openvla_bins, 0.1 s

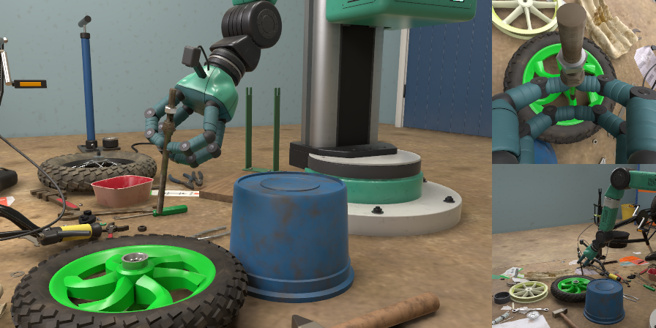R -111 -9 648, -48 83 -30, -84 -33 42, 3, tips 18 -11 130, 18 9 131, -18 6 129, -18 -5 129. Camera 330, 0 -98 -18

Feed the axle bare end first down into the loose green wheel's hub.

121 135 125 118 140 123 1 128 128 128 128 128 128 128 128 128 128 128 128
